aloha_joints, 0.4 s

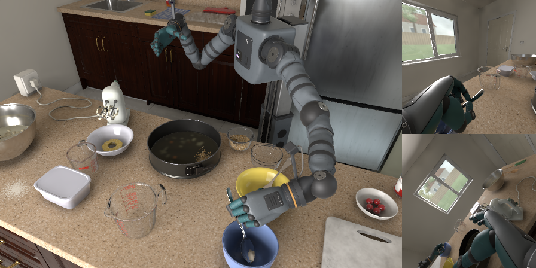R joints 25 31 12 131 -95 76 -98, 389 -83 308, -6 99 -10, 99 4 -16, 96, tips 15 -12 123, 21 106 124, 4 106 125, -13 107 122, -28 104 102. L joints 20 72 0 33 131 -68 -44, 429 572 104, 44 -53 -73, -90 -29 -33, 0, tips 18 -37 106, 19 -53 108, 7 -44 71, -10 -41 62, -21 -40 56. Torso joints 773. Camera 669 989 688, -28 -75 -60, -94 35 0
[0.342, 1.250, -0.001, 0.577, 2.289, -1.194, -0.776, 0.00, 0.018, -0.037, 0.106, 0.019, -0.053, 0.108, 0.007, -0.044, 0.071, -0.010, -0.041, 0.062, -0.021, -0.040, 0.056, 0.445, 0.544, 0.203, 2.289, -1.655, 1.334, -1.716, 1.00, 0.015, -0.012, 0.123, 0.021, 0.106, 0.124, 0.004, 0.106, 0.125, -0.013, 0.107, 0.122, -0.028, 0.104, 0.102, 0.773]

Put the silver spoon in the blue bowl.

[0.342, 1.251, -0.001, 0.578, 2.289, -1.193, -0.777, 0.07, 0.018, -0.028, 0.108, 0.018, -0.065, 0.108, 0.007, -0.044, 0.073, -0.010, -0.040, 0.065, -0.021, -0.040, 0.058, 0.445, 0.544, 0.203, 2.289, -1.655, 1.334, -1.716, 1.00, 0.015, -0.012, 0.123, 0.021, 0.106, 0.124, 0.004, 0.106, 0.125, -0.013, 0.107, 0.122, -0.028, 0.104, 0.102, 0.773]
